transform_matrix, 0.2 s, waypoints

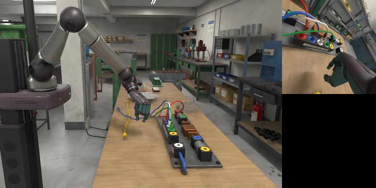R 559 -56 95, -11 -14 -98, 87 -50 -3, 9, tips 15 30 124, 15 64 125, 6 43 74, -10 41 66, -21 39 60. Base. Camera 604 -1061 450, -4 97 -22, 100 5 1
matrix: 0.484 0.867 -0.115 0.559 0.856 -0.497 -0.145 -0.056 -0.183 -0.028 -0.983 0.095; gripper: 0.009; thumb: 0.015 0.030 0.124; index: 0.015 0.064 0.125; middle: 0.006 0.043 0.074; ring: -0.010 0.041 0.066; little: -0.021 0.039 0.060
base: 0.000 0.000 0.000

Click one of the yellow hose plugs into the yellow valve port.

matrix: 0.347 0.927 -0.140 0.540 0.880 -0.374 -0.294 -0.052 -0.325 -0.021 -0.946 0.091
